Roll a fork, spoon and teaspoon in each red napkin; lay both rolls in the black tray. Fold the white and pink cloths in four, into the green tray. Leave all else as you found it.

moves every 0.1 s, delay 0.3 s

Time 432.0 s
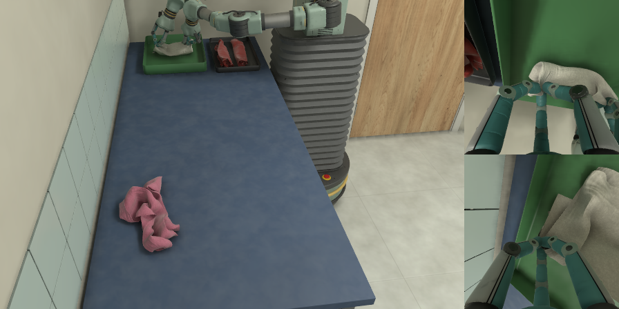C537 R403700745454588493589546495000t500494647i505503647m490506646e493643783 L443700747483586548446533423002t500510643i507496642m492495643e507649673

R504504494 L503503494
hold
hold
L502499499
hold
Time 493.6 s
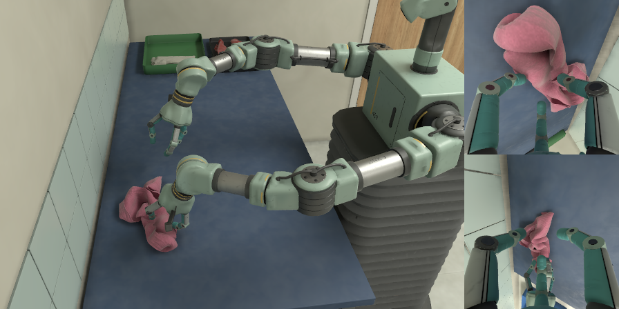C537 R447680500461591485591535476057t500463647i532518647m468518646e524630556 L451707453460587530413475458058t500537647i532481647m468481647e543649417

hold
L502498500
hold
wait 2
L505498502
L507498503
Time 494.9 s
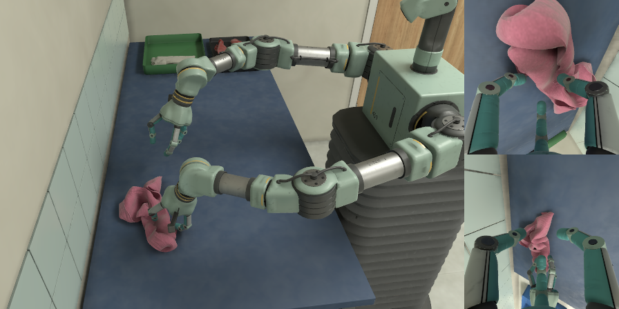C537 R447680500461591485591535476057t500463647i532518647m468518646e524630556 L453710455460587530413474458058t500537647i532481647m468481647e544650415

L513498505
L512498505
L510498505
L508498504
L506499502
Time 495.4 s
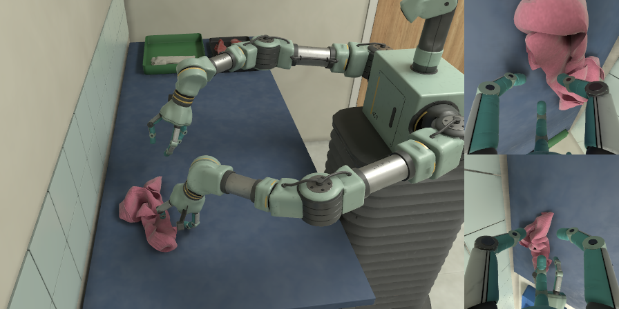C537 R447680500461591485591535476057t500463647i532518647m468518646e524630556 L458710457460587530413474458058t500537647i532481647m468481647e546650410

hold
hold
hold
L499496500
L497493499
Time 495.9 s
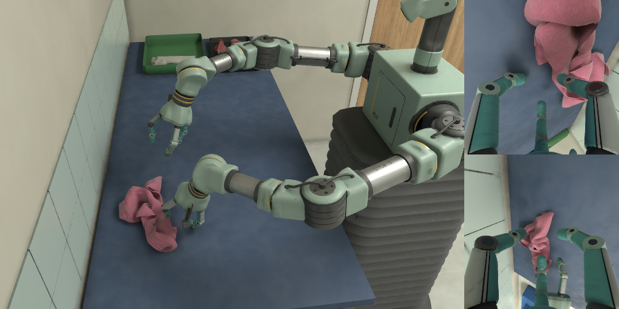C537 R447680500461591485591535476057t500463647i532518647m468518646e524630555 L461710458460587530413474458058t500537647i532481647m468481647e547650408

L495490498
L493490496
L490492494
L488495493
L486497492
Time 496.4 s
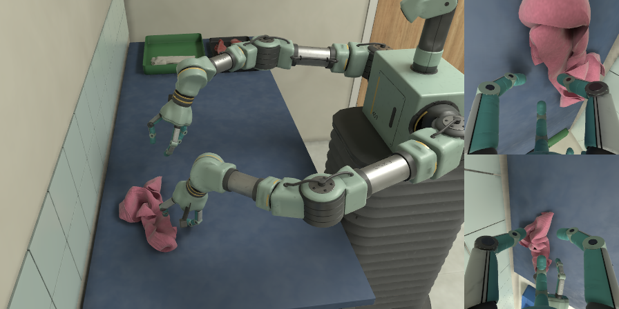C537 R447680500461591485591535476057t500463647i532518647m468518646e524630555 L459708458460587530413475458058t500537647i532481647m468481647e546649409

L487499493
L490503494
L494507497500500500500
L497508498
L499507499
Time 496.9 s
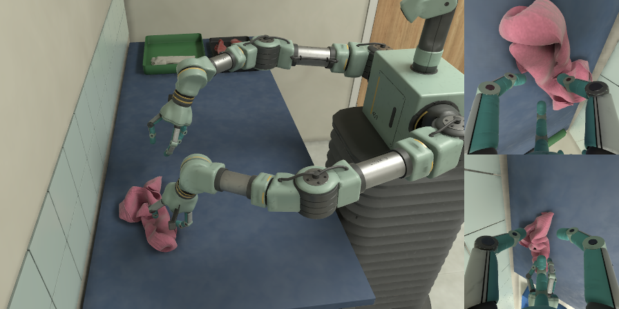C537 R447680500461591485591535476057t500463647i532518647m468518646e524630555 L452707454460587530413475458058t500537647i532481647m468481647e544648414

L501504499
hold
hold
hold
L502499501i502499501
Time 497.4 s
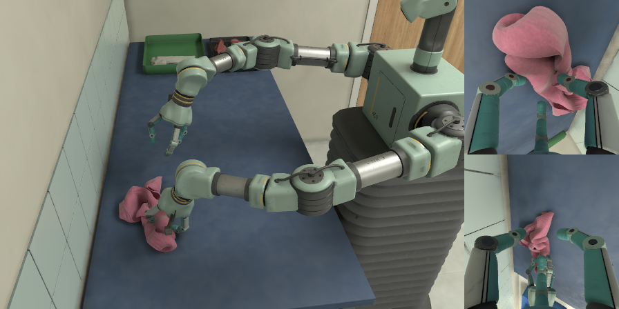C537 R447680500461591485591535476057t500463647i532518647m468518646e524630556 L451710453460587530413475458057t500537647i531482646m468481647e543651418

L503499502
L505499502i503499501
L508499503
L510499504i503497501
L512499505
L513499505
L514499506i504496501
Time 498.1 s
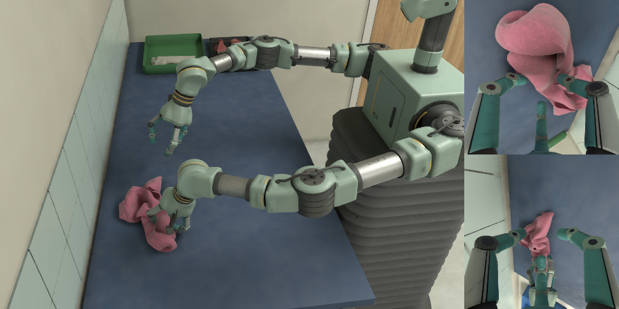C537 R447680500461591485591535476057t500463647i532518647m468518646e524630555 L452710454460587530413475458057t500537647i531483646m468481647e543651417

L514499506
L514499506i504496500
L513499505i504496500
L511500505
L509500504i504496501
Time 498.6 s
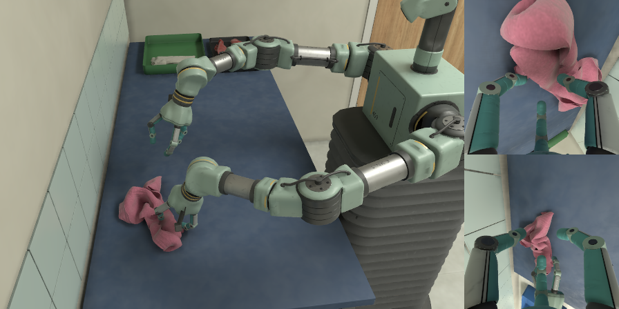C537 R447680500461591485591535476057t500463647i532518647m468518646e524630555 L457710456460587530413475458058t500537647i531483647m468481647e545650412

L507500503
hold
L503500501
hold
hold
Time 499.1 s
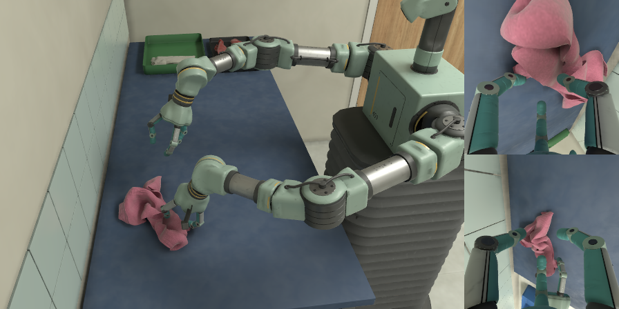C537 R447680500461591485591535476057t500463647i532518647m468518646e524630555 L461710458460587530413475458058t500537647i532482646m468481647e547650408

L507500502
L512500503i503496502
L516500504
L518500504
L521500505
L524500506
L527500506
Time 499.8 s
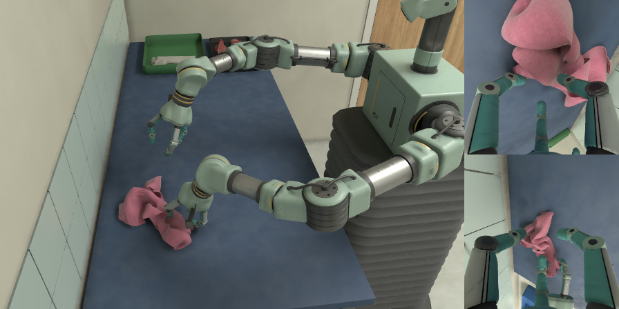C537 R447680500461591485591535476057t500463647i532518647m468518646e524630555 L464710459460587530413475458058t500537647i532482647m468481647e548650406

L529500507i505496501
L530500507
L531500508
L531501508i505497501
L530501508
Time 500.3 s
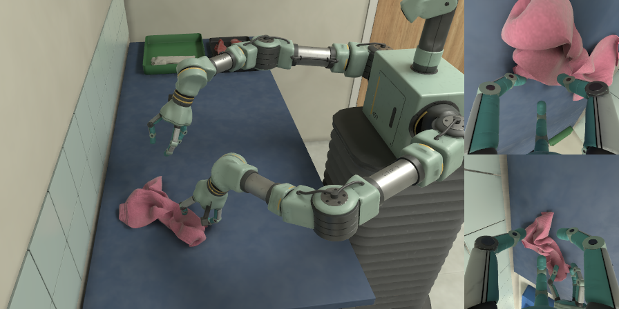C537 R447680500461591485591535476057t500463647i532518647m468518646e524630555 L474710461460587530413474458058t500537647i531481647m468481647e552649399

L528501507
L526501506
L523501505
L521501505
L519501505
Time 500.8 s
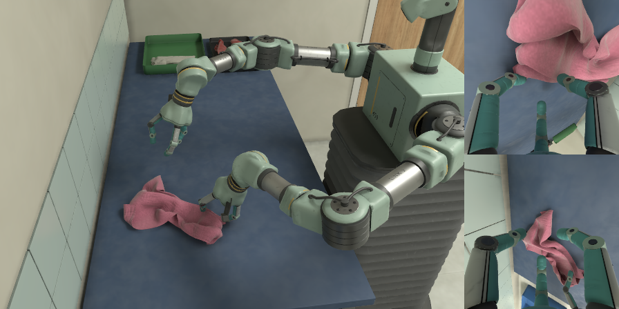C537 R447680500461591485591535476057t500463647i532518647m468518646e524630555 L487710464460587530413474458058t500537647i532482647m468481647e556649393

L516501504
L511501503
hold
Li504496501
Li504496500
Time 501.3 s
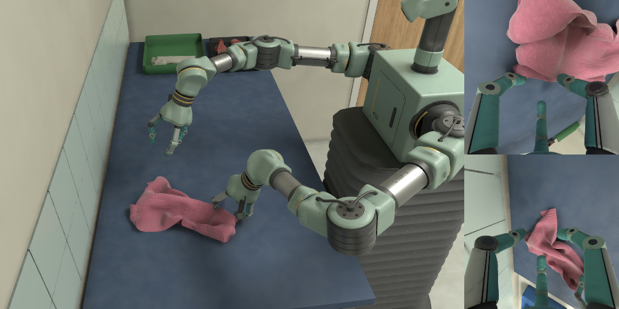C537 R447680500461591485591535476057t500463647i532518647m468518646e524630555 L495710466460587530413474458058t500537647i532482647m468481647e558650391

hold
hold
Li504495501
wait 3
L502492501
L502483501
L501474501i504498501
L500470500i498503500
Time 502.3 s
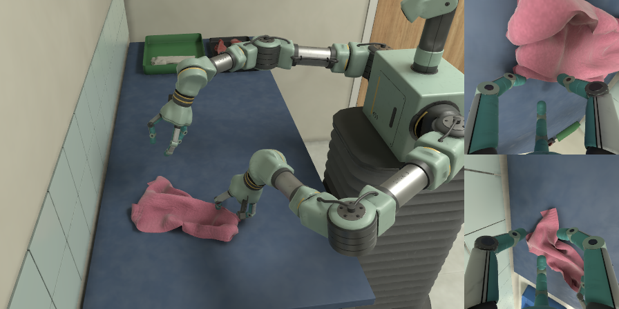C537 R447680500461591485591535476057t500463647i532518647m468518646e524630555 L496710467460587530413475458058t500537647i532481646m468481647e558650390

L496472500500497499500e495480504
L490477498499494497500e491481510
L482483497498490495500i498502500
L476486496497488494500
L472489496496485494500
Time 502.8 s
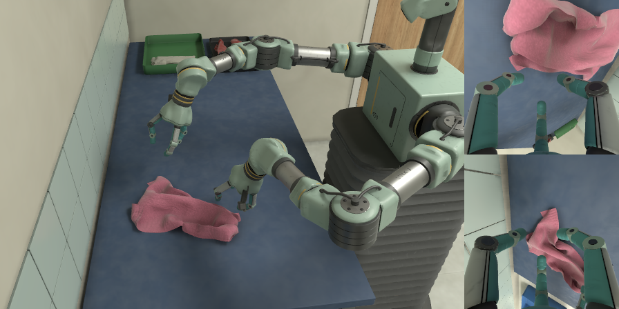C537 R447680500461591485591535476057t500463647i532518647m468518646e524630555 L496700466460587530413475457060t500537647i534480647m468481647e558644390

L471489495496485494500
L471489495496484494500
L472489495496485494500
L475490496497486494500
L477491496497487494500
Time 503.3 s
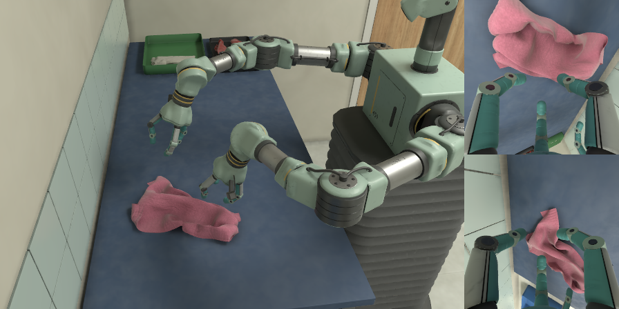C537 R447680500461591485591535476057t500463647i532518647m468518646e524629555 L485694464464591518421481442058t500537647i532482647m468481647e551637399

L480491496497489495500
L482492497497490496500
L484493497498491497500
L487494497498492497500
L493496498
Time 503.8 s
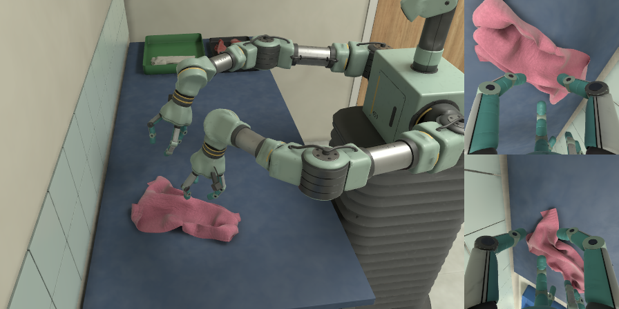C537 R447680500461591485591535476057t500463647i532518647m468518646e524629555 L473691462471595507434485427058t500537647i532482647m468481647e544631412

hold
hold
hold
hold
L501499500
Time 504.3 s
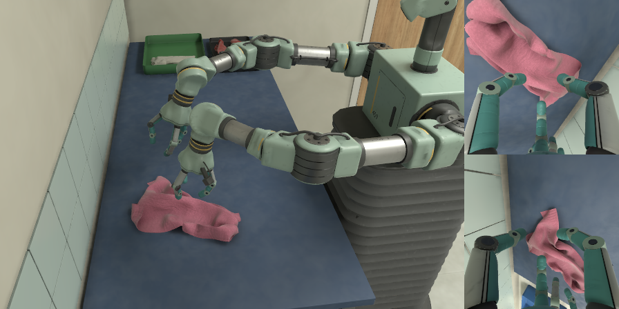C537 R447680501461591485591535476057t500463647i532518647m468518646e524629556 L467689460474597501441485421058t500537647i532482647m468481647e542629420

hold
L501499500
L501499500
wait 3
L509500497500498498500
L517501493500496497500
L524502489501495495500
L529502486501494494500
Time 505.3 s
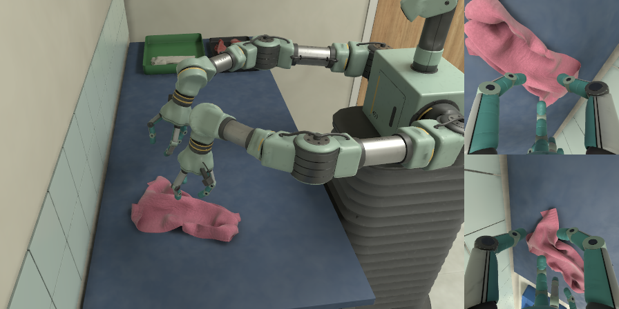C537 R447680500461591485591535476057t500463647i532518647m468518646e524629556 L467689460474597501441485421058t500537647i532482647m468481647e542630420

L534503484501493492500
L538504483500492491500
L540504482501491491500
L540504482501491491500
L537504483501491491500
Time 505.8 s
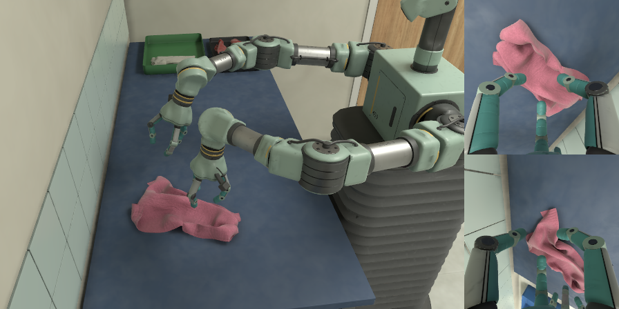C537 R447680500461591485591535476057t500463647i532518647m468518646e524629556 L479691454483599500447491415058t500537647i532482647m468481647e545629412

L533504485500493492500
L528503488500494494500
L523502490500495495500
L515501494
hold
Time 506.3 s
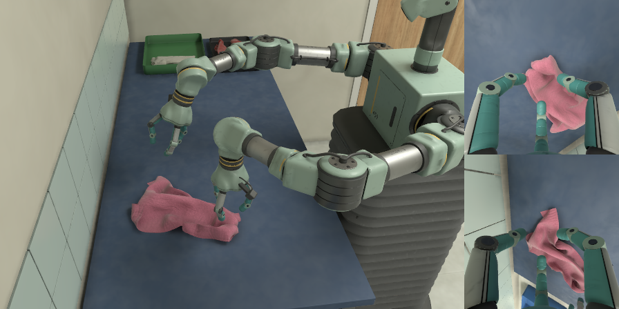C537 R447680500461591485591535476057t500463647i532518647m468518646e524629556 L496693446496600500458498409058t500537647i532482647m468481647e551629400

L502499500500500499500
L501498501
hold
hold
hold
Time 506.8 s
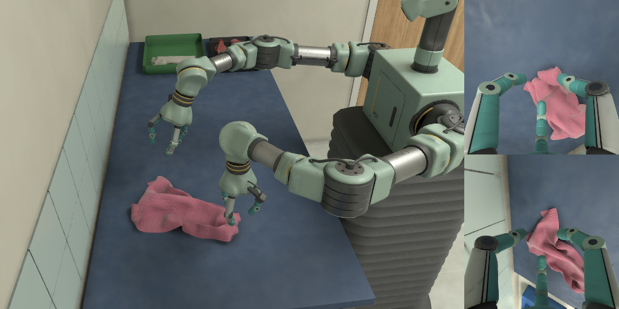C537 R447680500461591485591535476057t500463647i532518647m468518646e524629555 L501694444500600500462500408058t500537647i532482647m468481647e553629397

hold
L501499502
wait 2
L501498500
L501498500
hold
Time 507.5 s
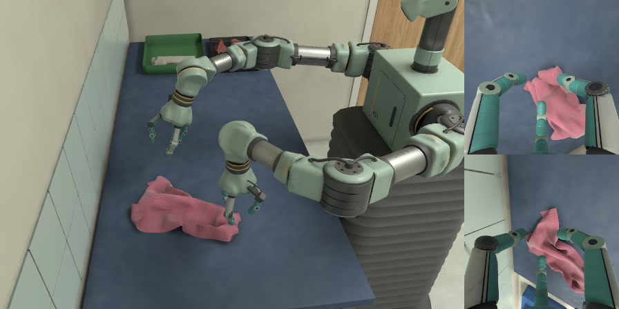C537 R447680500461591485591535476057t500463647i532518647m468518646e524629555 L501694444500600500462500408058t500537647i532482647m468481647e553629397

L501499501500499500500t500498499i498501499m502501499
L500500500500498500500t500493498i491505497m508505497
L500501500500497500500t500497500i497502500m503502500
L500501500500496500500t500496499i494503499m505503499
L500502500500495500500t500489497i487508495m513508496
L499502500500495500500t500498500i497502500m503502500
L499502500500495500500t500503502i505497502m496498502
L499502500500495500500
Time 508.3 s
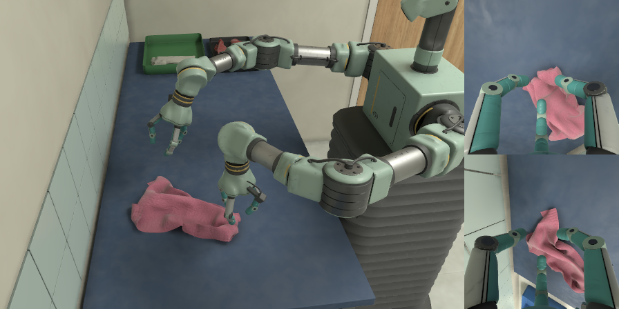C537 R447680500461591485591535476057t500463647i532518647m468518646e524629555 L500695444500600500465500406047t500533646i527485646m473484646e553630397

L499503500500494500500
L499503499500493501500
L498503499500493501500
L498503499500493500500
L498504499500492500500
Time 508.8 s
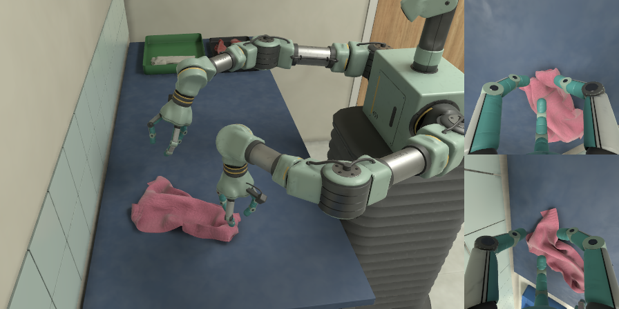C537 R447680500461591485591535476057t500463647i532518647m468518646e524629555 L499697444500600500474500403047t500532647i527484646m473485646e552632397

L498505499500492500500
L498505499500491500500
L498504499500491500500
L498504500500491500500
L498504499500492500500
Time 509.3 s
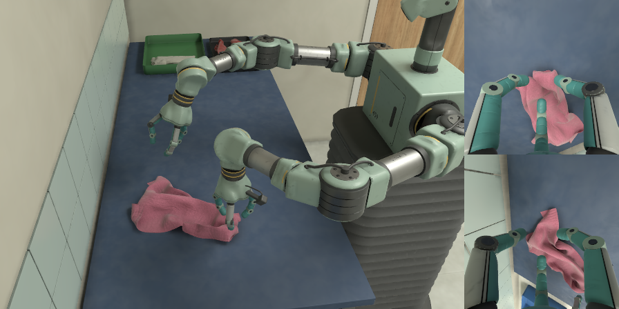C537 R447680500461591485591535476057t500463647i532518647m468518646e524629555 L498699443500600500485500401047t500532647i528484646m473484646e552633398

L498504499500492500500
L498504499500492500500
L498505500500492501500
L499506500500493501500
L499507499500495500500
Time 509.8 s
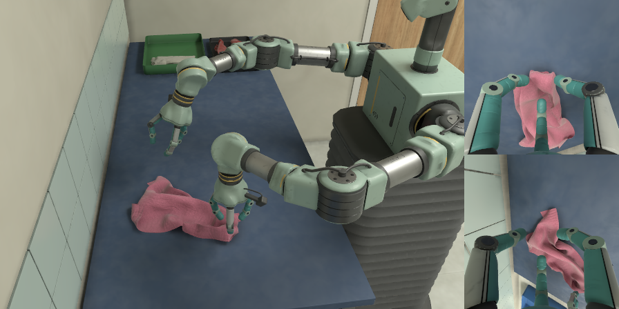C537 R447680500461591485591535476057t500463647i532518647m468518646e524629555 L496701442500600500498500400047t500532647i528484646m473484646e551636398

L500509499500497500500
L500511500500498500500
L501513501
L501512501
L502511501
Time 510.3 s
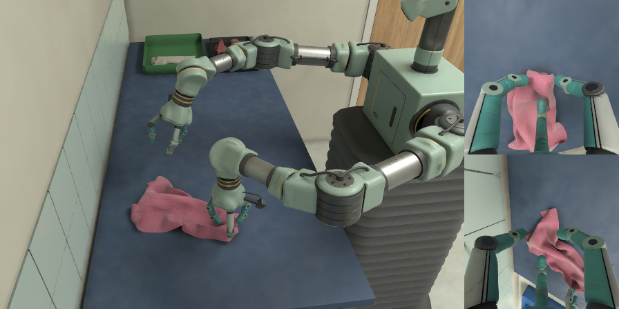C537 R447680500461591485591535476057t500463647i532518647m468518646e524629555 L495705442500600500508500400047t500532647i528484646m473484646e551638399

L501511500
L501510500
L501508500
hold
hold
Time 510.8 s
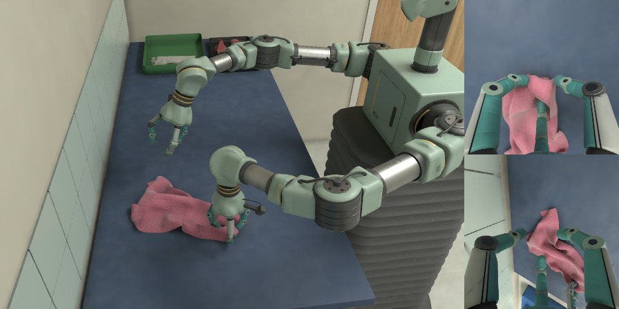C537 R447680500461591485591535476057t500463647i532518647m468518646e524629555 L495711442500600501509500400047t500532647i528484646m473484646e551642399

hold
Lt500495500i497502500m503502500
Li496502500m504502500
Lt500495500i496502500m504502500
Lt500495500i496502500m504502500
Lt500495500i496502500m504502500
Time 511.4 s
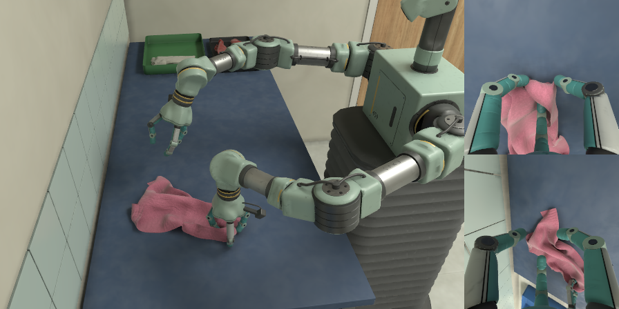C537 R447680500461591485591535476057t500463647i532518647m468518646e524629555 L495713442500600500509500400046t500531647i527484647m473485646e551644399

Lt500495500i496502500m504502500
Lt500495500i496503500m504502500
Lt500495500i496503500m504503500
Lt500495500i496503500m504503500
Lt500495500i495502500m505503500
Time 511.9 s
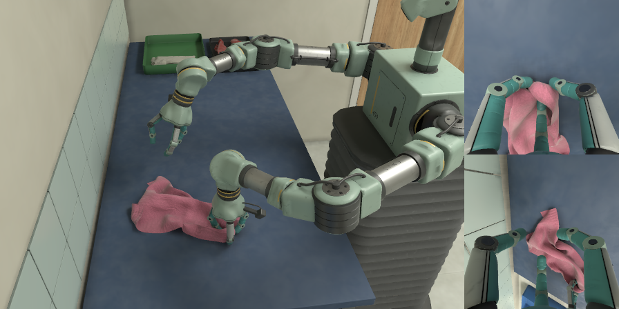C537 R447680500461591485591535476057t500463647i532518647m468518646e524629555 L495714442500600500509500400031t500522647i521488647m479488647e551644399

Lt500495500i495502500m505503500
Lt500494500i495502500m505503500
Lt500494500i495503500m506503500
Lt500494499i495503499m506503499
Lt500493499i494503499m507504499
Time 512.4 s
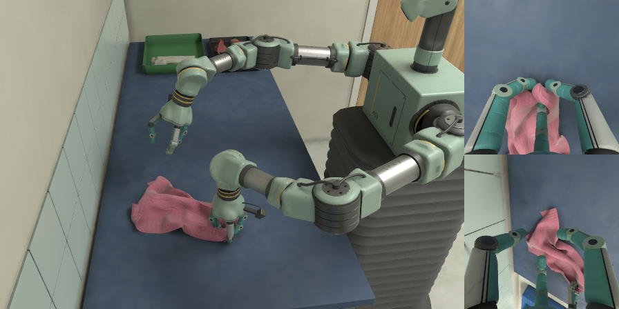C537 R447680500461591485591535476057t500463647i532518647m468518646e524629555 L495713442500600500509500400018t500515647i516491647m484491647e551644399

Lt500493499i494503499m503502498
Lt500493499i494503499
Lt500496498i496502498m505504498
Lt500489494i487507493m515509493
Lt500482489i479512485m524514485
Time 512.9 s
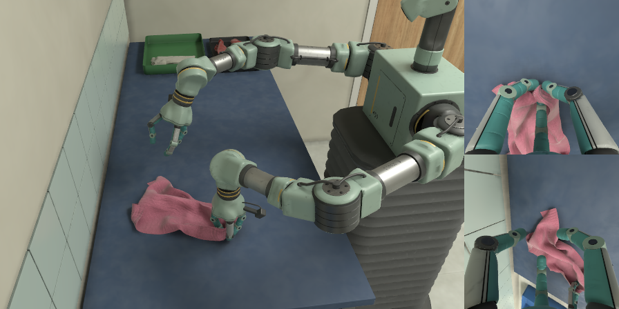C537 R447680500461591485591535476057t500463647i532518647m468518646e524629555 L495713442500600501509501400009t500509648i512494648m487492648e551643399

Lt500478486i473515480m528517480
hold
hold
Li475514482
hold
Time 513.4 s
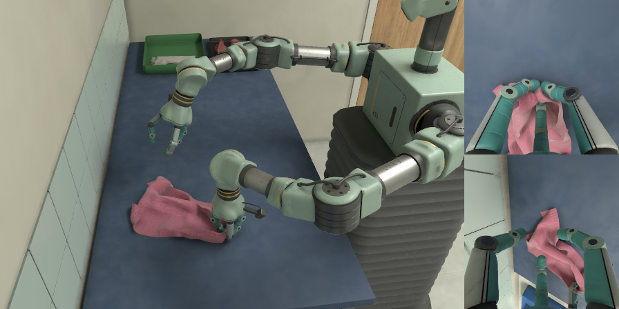C537 R447680500461591485591535476057t500463647i532518647m468518646e524629555 L495713442500600500509500400005t500507647i510495647m489492647e551644399

hold
hold
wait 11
L502493501500501500500
L502486500500502500500
L502480500500503500500
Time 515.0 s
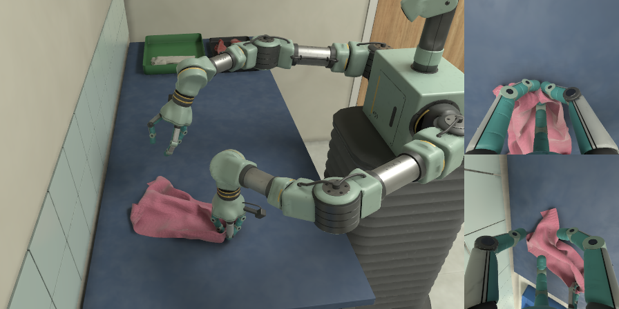C537 R447680500461591485591535476057t500463647i532518647m468518646e524629555 L495713442500600500509500400005t500507647i510495647m490492647e551644399

L502478499499504500500
L503476500499504500500
L503474500500505500500
L503471499500505501500
L503469499500506501500
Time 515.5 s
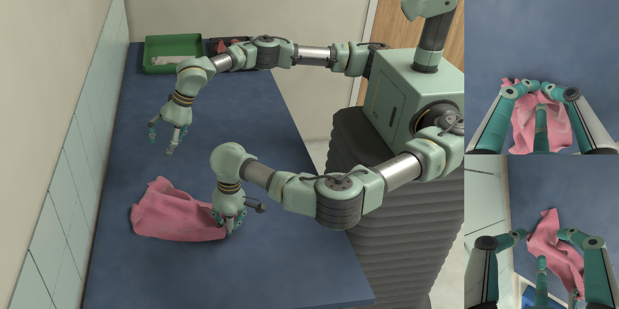C537 R447680500461591485591535476057t500463647i532518647m468518646e524629555 L496706442500600500504500400004t500507647i510495647m490493647e551639399

L504466498499507502500
L504463498499508503500
L505461497498509504500
L506460497498509505500
L506460497498509505500
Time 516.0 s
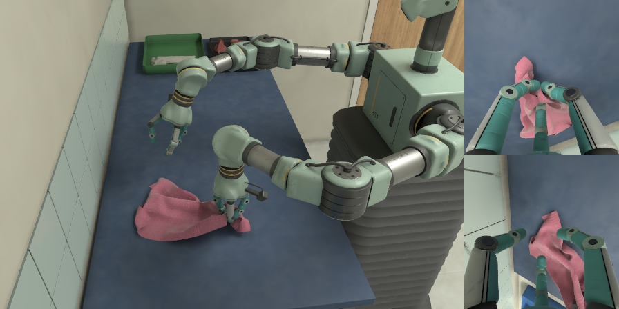C537 R447680500461591485591535476057t500463647i532518647m468518646e524629555 L496693441498600500496499400004t500507647i510495647m490493647e553632397

L506460497499509505500
L505461498499509504500
L505462497499508504500
L505464498498508504500
L505466498498507504500
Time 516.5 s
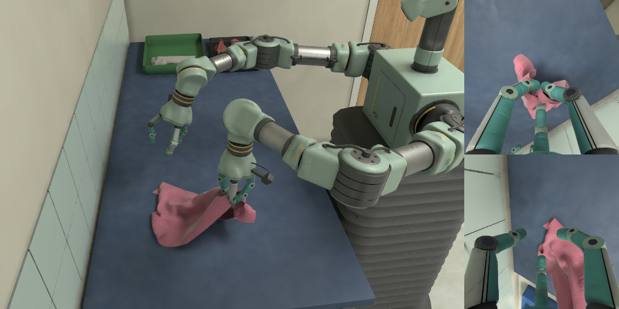C537 R447680500461591485591535476057t500463647i532518647m468518646e524629555 L498676439490599498481496402004t500507647i510495647m490493647e557620394

L504469498498507504500
L504472498499506503500
L504475498499506503500
L503477499499505502500
L503479499499505502500
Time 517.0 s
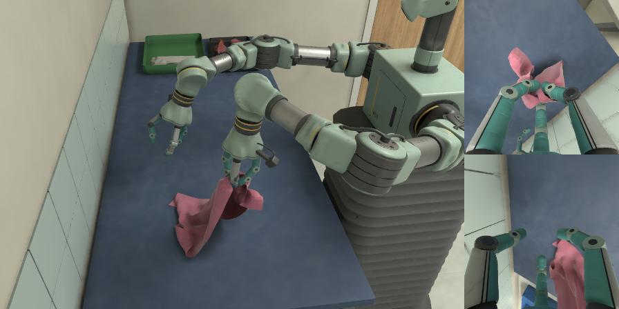C537 R447680500461591485591535476057t500463647i532518647m468518646e524629555 L500660438483599497470492405004t500507647i510495647m490493647e561611392

L503481500499504502500
L503487500
L502493500500501501500
hold
hold
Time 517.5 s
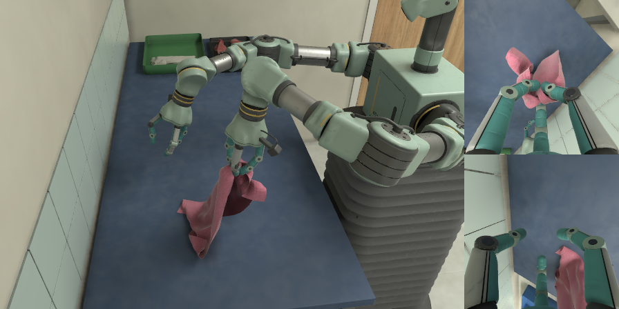C537 R447680500461591485591535476057t500463647i532518647m468518646e524629555 L500651437480598497463490408004t500507647i510495647m490493647e564605392

hold
hold
hold
hold
hold
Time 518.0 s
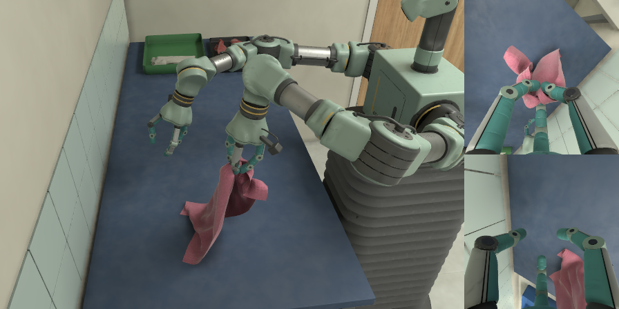C537 R447680500461591485591535476057t500463647i532518647m468518646e524629555 L500650437479598498463490408004t500507647i510495647m490493647e564605392

hold
hold
hold
hold
hold
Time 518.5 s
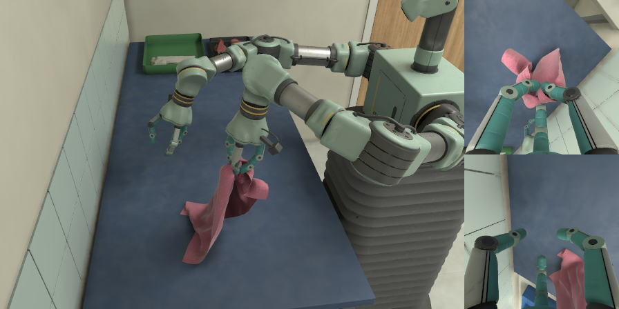C537 R447680500461591485591535476057t500463647i532518647m468518646e524629555 L500650437479598498463490408004t500507647i510495647m490493647e564605392

hold
hold
hold
hold
L500494503499500501500
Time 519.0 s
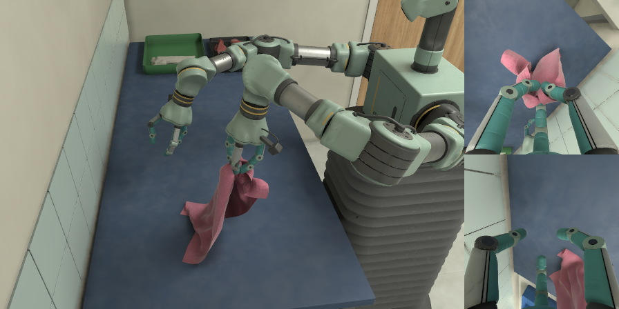C537 R447680500461591485591535476057t500463647i532518647m468518646e524629555 L500650437479598498463490408004t500507647i510495647m490493647e564605392

L498488506499501503500
L496483508499501504500
L494481509499501505500
L494479509499501505500
L493476510499502505500
L492473512499502506500
L491471513498502507500
